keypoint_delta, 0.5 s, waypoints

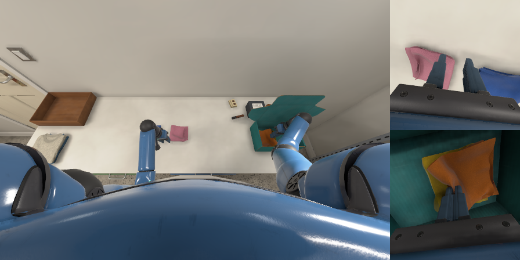R 539 821 375, -22 98 0, -98 -22 0, 4. L -193 799 331, 21 98 7, -98 21 1, 34. Base. Head 0 63. Camera 872, 0 89 46, 100 0 0

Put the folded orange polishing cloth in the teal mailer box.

R527514501495500499487496499 L500500500 B500500500
